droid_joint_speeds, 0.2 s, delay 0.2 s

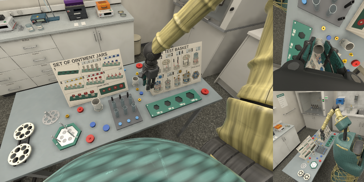R joints 144 29 12 129 -65 -34 -45, 568 -263 1039, 1 0 -100, 99 13 1, 29. Torso joints 759. Base. Head -20 51. Camera 121 -27 1601, 59 -21 -78, -34 -94 0

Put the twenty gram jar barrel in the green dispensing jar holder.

[-0.12, -0.14, -0.29, 0.29, -0.75, 0.42, 0.22, 1.00, 0.002, 0.000, 0.000, 0.00, 0.00, 0.00]
